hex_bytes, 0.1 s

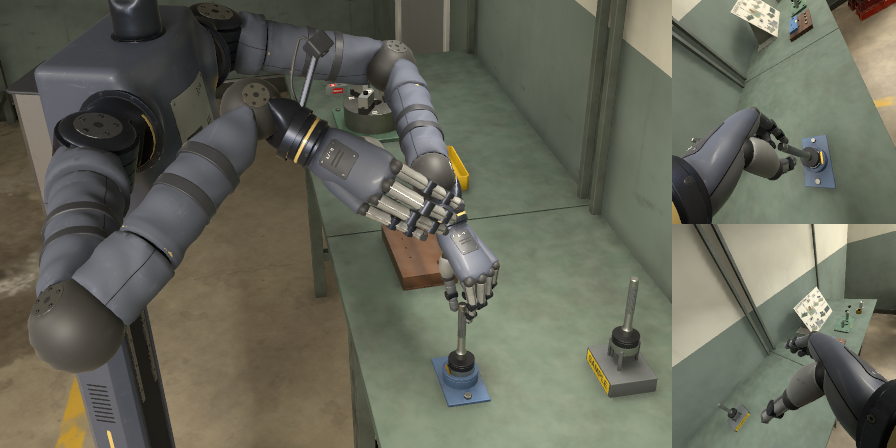R 78 516 909, 72 60 35, 46 -3 -89, 96, tips 15 -12 123, 21 106 124, 4 106 125, -13 107 122, -28 104 102. L 157 873 1133, 0 100 1, -51 -1 86, 10, tips 15 -29 125, 15 -65 126, 6 -43 74, -10 -40 66, -22 -39 60. Base. Camera 1023, -3 53 85, 100 5 0

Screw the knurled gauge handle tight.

8008008008008008000008008008008008008008008008008008008008008008008087FC7F67FD80459DE3D800800800800800800800800800800800800800800800800800800
